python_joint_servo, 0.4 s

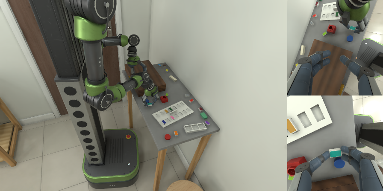R joints -51 -13 92 -31 -54 -125, 319 6 835, -4 -1 -100, -99 -15 4, 25, tips 0 -21 145, 12 22 146, -12 22 146. L joints 2 -38 129 27 -101 21, 272 152 972, 47 -17 -87, -80 -49 -34, 23, tips 0 21 145, 12 -19 147, -12 -19 147. Torso joints 795. Base. Camera 192 -831 1700, 7 73 -68, 100 -8 2
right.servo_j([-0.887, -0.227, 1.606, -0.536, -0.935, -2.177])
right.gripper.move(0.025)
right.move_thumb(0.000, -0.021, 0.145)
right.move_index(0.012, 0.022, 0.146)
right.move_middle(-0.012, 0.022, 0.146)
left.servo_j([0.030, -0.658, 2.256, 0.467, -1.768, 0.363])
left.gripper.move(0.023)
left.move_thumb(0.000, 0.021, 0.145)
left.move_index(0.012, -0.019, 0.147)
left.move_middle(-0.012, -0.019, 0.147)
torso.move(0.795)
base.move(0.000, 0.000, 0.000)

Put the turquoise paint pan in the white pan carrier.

right.servo_j([-0.752, -0.037, 1.488, -0.636, -1.203, -1.868])
right.gripper.move(0.010)
right.move_thumb(0.000, -0.013, 0.142)
right.move_index(0.012, 0.016, 0.144)
right.move_middle(-0.012, 0.016, 0.144)
left.move_thumb(0.000, 0.020, 0.146)
left.move_middle(-0.012, -0.020, 0.147)
